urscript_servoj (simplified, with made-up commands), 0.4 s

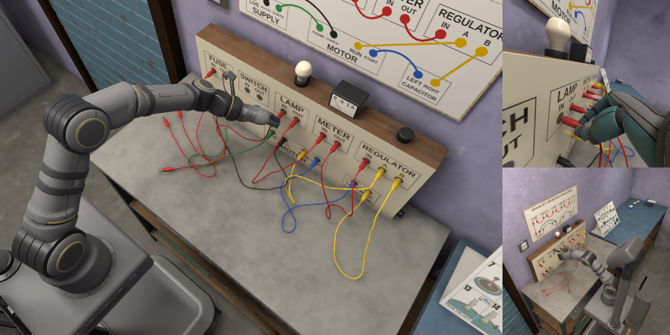R joints -12 39 -14 87 105 -45 -24, 643 -131 993, 62 -22 -75, -3 -97 26, 0, tips 13 30 104, 13 48 106, 6 36 62. Torso joints 544. Base. Camera 144 -451 1739, 39 32 -86, 62 -78 0
servoj([-0.2068, 0.6736, -0.2479, 1.5268, 1.8359, -0.7913, -0.4172])
rq_move(255)
set_thumb([0.013, 0.030, 0.104])
set_index([0.013, 0.048, 0.106])
set_middle([0.006, 0.036, 0.062])
set_torso([0.544])
set_base([0.000, 0.000, 0.0000])

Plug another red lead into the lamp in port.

servoj([-0.1984, 0.7001, -0.2376, 1.4796, 1.8552, -0.8005, -0.4437])
set_thumb([0.015, 0.049, 0.096])
set_index([0.017, 0.028, 0.096])
set_middle([0.006, 0.036, 0.060])
